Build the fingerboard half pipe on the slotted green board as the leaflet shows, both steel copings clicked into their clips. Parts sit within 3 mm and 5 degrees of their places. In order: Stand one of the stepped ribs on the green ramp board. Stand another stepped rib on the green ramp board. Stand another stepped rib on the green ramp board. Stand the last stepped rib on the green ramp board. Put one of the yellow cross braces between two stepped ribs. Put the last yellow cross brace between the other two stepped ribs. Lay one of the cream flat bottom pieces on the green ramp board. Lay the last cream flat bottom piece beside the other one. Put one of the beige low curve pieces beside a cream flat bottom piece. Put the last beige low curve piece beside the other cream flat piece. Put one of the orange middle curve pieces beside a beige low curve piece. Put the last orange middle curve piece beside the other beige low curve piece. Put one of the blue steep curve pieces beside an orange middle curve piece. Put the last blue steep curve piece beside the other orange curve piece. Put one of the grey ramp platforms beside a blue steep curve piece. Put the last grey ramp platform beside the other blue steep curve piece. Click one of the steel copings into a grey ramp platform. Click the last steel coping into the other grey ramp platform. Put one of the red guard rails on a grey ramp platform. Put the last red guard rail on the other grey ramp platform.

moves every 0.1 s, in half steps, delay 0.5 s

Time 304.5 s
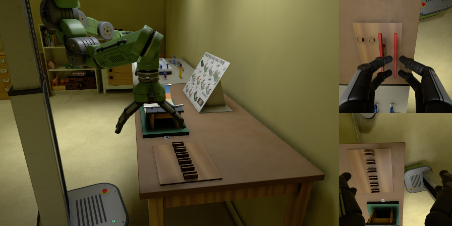C522 R485577421501600498401500484126t519404631i518596632m482596633r482404632e424526469 L456592657500600500401500486014t519515647i518486647m482485647r482514646e407515599

L497524497
L497532497
L497534500
L499530499
L499522499
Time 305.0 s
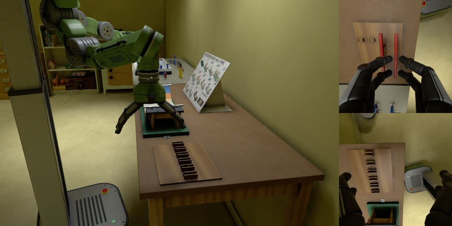C522 R485577421501600498401500484126t519404631i518596632m482596633r482404632e424526469 L456592657500600500401500486014t519515647i518486647m482485647r482514646e407515599

L499512499
L499508499
hold
hold
Lt500497500i500503500m500503500r500498500
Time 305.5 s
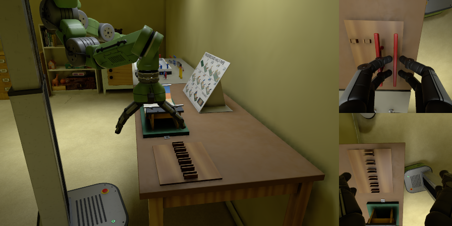C522 R485577421501600498401500484126t519404631i518596632m482596633r482404632e424526469 L456600657500600500401500485014t519515647i518486647m482485647r482514646e408517600

Lt500494500i500505500m500505500r500495500
Lm500505500
Lt499494500i500505500m500505500r500495500
Lt499499500i500501500m500503500r500498500
Lt500491496i500512495m500512495r500488495
Lt500484491i500524487m500524487r500477488
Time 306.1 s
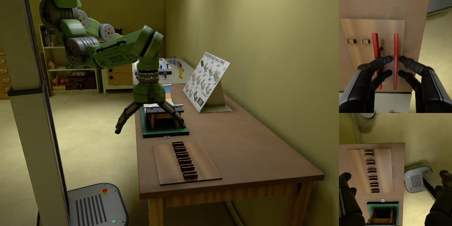C522 R485577421501600498401501484126t519404631i518596632m482596633r482404632e424526469 L456602657500600501401500485013t519515647i518486647m482485647r482514646e408518600

Lt500477487i500532480m500531480r500469481
Lt500479488m500530481
hold
Lm500529482
Li500530482
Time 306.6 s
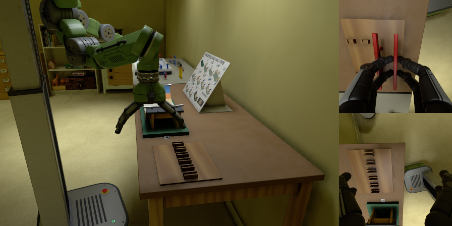C522 R485577421501600498401500484126t519404631i518596632m482596633r482404632e424526469 L456603657500600500401500485005t518510647i518489647m482490647r482510647e408518600

hold
hold
hold
L497498497
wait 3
L499488499
L499476499
L499460499e496494496
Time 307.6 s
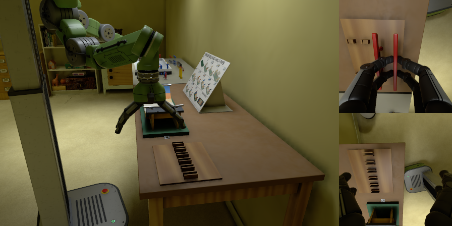C522 R485577421501600498401500484126t519404631i518596632m482596633r482404632e424526469 L456603657500600500401500485002t519508646i518491646m482491646r482509646e408518600

L500442494500502500500e494494492
L512420473500510500500
L523406445501518499500
L535412418503530500500
L544428402501540501500
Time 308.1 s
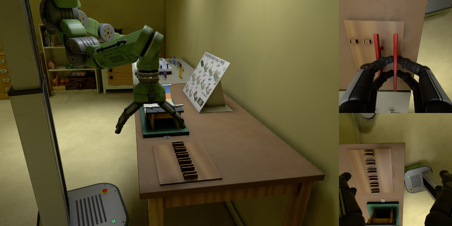C522 R485577421501600498401500484126t519404631i518596632m482596633r482404632e424526469 L456599656500600500401500485002t519508646i518491646m482491646r482509646e408518599

L549444393500546500500
L551454389499546499500
L549464385499544499500
L546470382497542497500
L544474378496542499500
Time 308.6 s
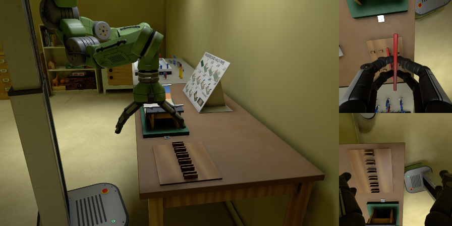C522 R485577421501600498401500484126t519404631i518596632m482596633r482404632e424525469 L462578643501600503400501502002t519508646i518491646m482491646r482509646e405515590

L543478376499540499500
L540482374500538497500
L534488374500536497500
L533490373500536497500
L529492371501536496500
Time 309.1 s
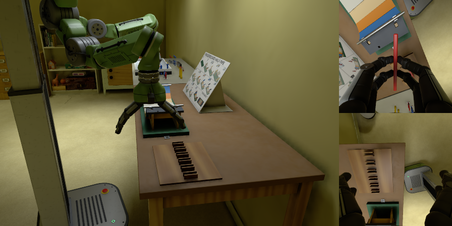C522 R485577421501600498401500484126t519404631i518596632m482596633r482404632e424525469 L475567613503600502409502541002t519508646i518491646m482491646r482509646e404512578

L526494372504534496500
L521496370504532496500e513506463
Re501502499 L519498370503530494500e513510463
L516500371504530493500
L512502372504530493500
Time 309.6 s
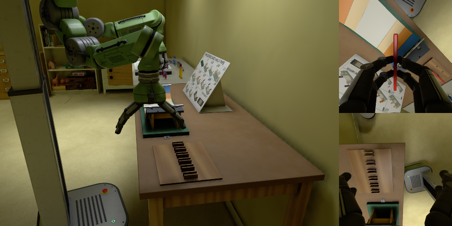C522 R485577420501600498401500484126t519404631i518596632m482596633r482404632e424525469 L486563579506600503429502570002t519508646i518491646m482491646r482509646e406510569

L509506372504530493500
L505508371501528493500
L502510371501526493500
L499514371501526493500
L496520377500526494500
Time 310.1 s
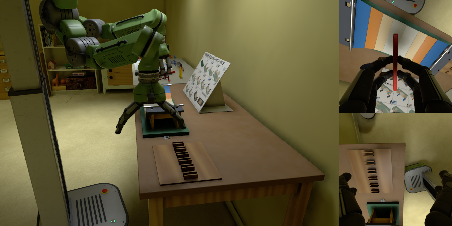C522 R485577420501600498401500484126t519404631i518596632m482596633r482404632e424526469 L492563544512599506452501588002t519508646i518491646m482491646r482509646e409512558

L493530393500522497500
L492536417500514497500
L495530455
L498522487497502497500
L497512503
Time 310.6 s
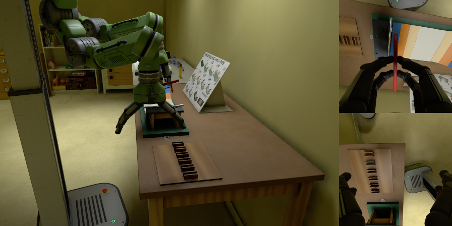C522 R485577420501600498401500484126t519404631i518596632m482596633r482404632e424526469 L493566509518598505476500597002t519508646i518491646m482491646r482509646e414511545

hold
hold
Li499531482m499529483r499470482
L499500499
L500506500
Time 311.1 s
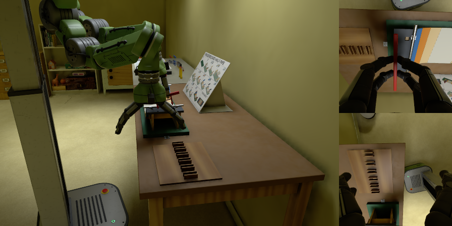C522 R485577420501600498401500484126t519404631i518596632m482596633r482404632e424526469 L492574493520598504485500599002t519508646i518491646m482491646r482509646e417512537

L500514503500502500500
L499514504
L496510502
L492504500
L486502501
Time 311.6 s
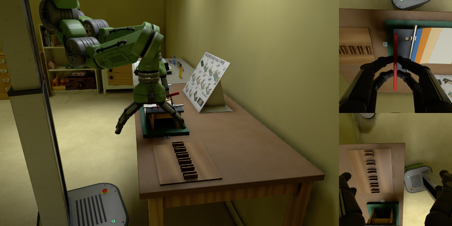C522 R485577420501600498401500484126t519404631i518596632m482596633r482404632e424526469 L493575494521598503485500599002t519508646i518491646m482491646r482509646e417512537

L484502499500500503500
L484504499500500506500
L497508500498500514500
L511508502495500523500i499531482m499529483r499470482
L520506505497500524500t501480489i499531481m499529483r499470482
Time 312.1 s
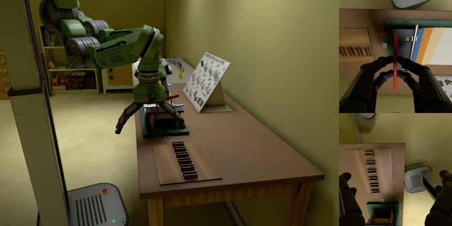C522 R485577420501600498401500484126t519404631i518596632m482596633r482404632e424526469 L493577494521598503486500599002t519508646i518491646m482491646r482509646e417513537

L521504506497500521500
L514502505496500513500
L506502503
L500502503
L499502501
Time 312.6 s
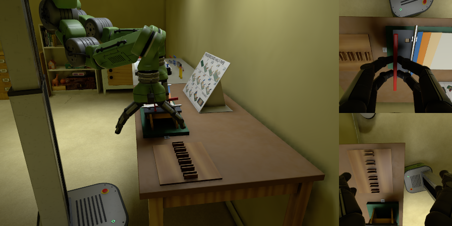C522 R485577420501600498401501484126t519404631i518596632m482596633r482404632e424526469 L492579494508600501486500599002t519508646i518491646m482491646r482509646e421510536

hold
hold
hold
hold
hold
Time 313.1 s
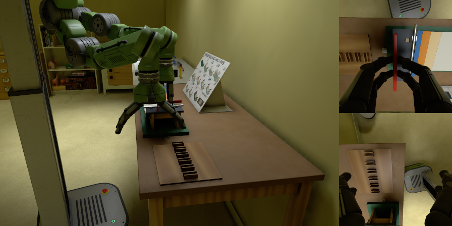C522 R485577420501600498401501484126t519404631i518596632m482596633r482404632e424526469 L495580494500600499486501599002t519508646i518491646m482491646r482509646e429506534

L496498502t500485492i499524487m499522488r499477487
Lt500495498i500509497m500508497r500492497
Lt500501500i500499500m500499500r500501500
Lt500501500m500499500r500501500
Lt500501500i500498500m500499500r500501500
L497498500t500502500i500498500m500498500r500502500
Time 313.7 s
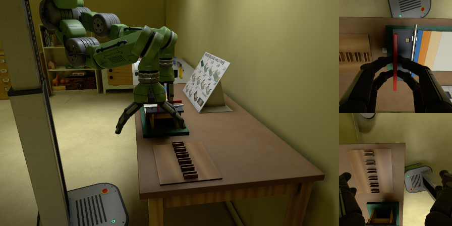C522 R485577420501600498401500484126t519404631i518596632m482596633r482404632e424526469 L495580494500600499486501599002t519508646i518491646m482491646r482509646e429506534

L497488500t500505500i500495500m500495500r500505500
L497476506t500506500i500495500m500494500r500506500
L495458523m500496500r500504500
L493444546500498500500t499502500
L491454584501490501500r500501500
L488470619501480501500
